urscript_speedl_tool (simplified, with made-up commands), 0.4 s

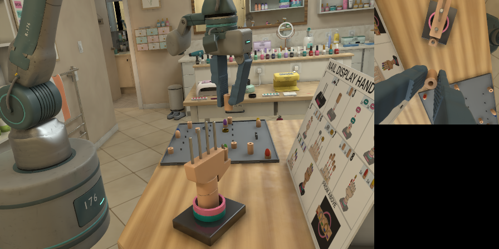R 67 174 645, 0 100 2, -75 -2 66, 17. Camera 1291, -3 33 95, 100 10 0

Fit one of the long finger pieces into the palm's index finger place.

speedl(in_tool([0.136, -0.032, -0.037, -0.01, 0.01, 0.00]), a=5)
rq_move(255)
